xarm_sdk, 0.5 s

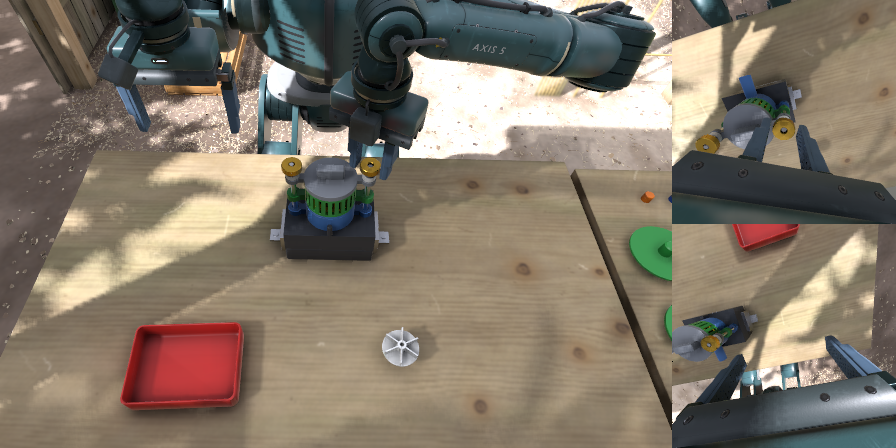R 374 -183 243, 0 0 -100, 0 -100 0, 110. L 393 63 190, -1 0 -100, 47 88 0, 36. Base. Camera 822 7 640, -58 1 -81, -1 100 2
right.set_servo_cartesian([373.8, -183.0, 243.5, -180.0, 0.0, 0.0])
right.set_gripper_position(850)
left.set_servo_cartesian([393.2, 62.9, 189.8, -179.8, -0.4, 152.0])
left.set_gripper_position(281)
base.move(0.0, 0.0, 0.0)

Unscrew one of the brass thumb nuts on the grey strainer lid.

right.set_servo_cartesian([373.8, -183.0, 243.7, -180.0, 0.0, 0.0])
left.set_servo_cartesian([393.0, 62.7, 189.9, -179.8, -0.3, 133.5])
left.set_gripper_position(142)
